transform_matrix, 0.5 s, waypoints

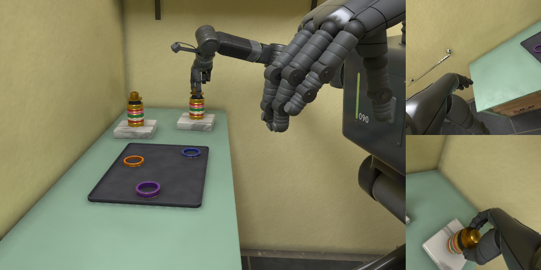R 424 -562 912, 0 0 -100, 4 -100 0, 45, tips 15 17 124, 24 76 125, 6 76 126, -10 41 57, -22 42 51. L 396 300 1092, 0 0 -100, -100 0 0, 96, tips 15 12 123, 21 -106 124, 4 -106 125, -13 -107 122, -28 -104 102. Base. Camera 562 578 1179, -13 -92 -36, -99 13 2
right matrix: 0.999 0.038 0.001 0.424 0.038 -0.999 0.002 -0.562 0.001 -0.002 -1.000 0.912; gripper: 0.045; thumb: 0.015 0.017 0.124; index: 0.024 0.076 0.125; middle: 0.006 0.076 0.126; ring: -0.010 0.041 0.057; little: -0.022 0.042 0.051
left matrix: 0.001 -1.000 -0.001 0.396 -1.000 -0.001 0.000 0.300 0.000 0.001 -1.000 1.092; gripper: 0.096; thumb: 0.015 0.012 0.123; index: 0.021 -0.106 0.124; middle: 0.004 -0.106 0.125; ring: -0.013 -0.107 0.122; little: -0.028 -0.104 0.102
base: 0.000 0.000 0.000

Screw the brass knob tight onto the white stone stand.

right matrix: 0.964 0.266 -0.004 0.424 0.266 -0.964 -0.003 -0.561 -0.005 0.002 -1.000 0.913; gripper: 0.047; thumb: 0.015 0.015 0.124; index: 0.024 0.077 0.125; middle: 0.006 0.078 0.126; ring: -0.009 0.041 0.057
left matrix: 0.001 -1.000 -0.001 0.396 -1.000 -0.001 -0.001 0.300 0.001 0.001 -1.000 1.092
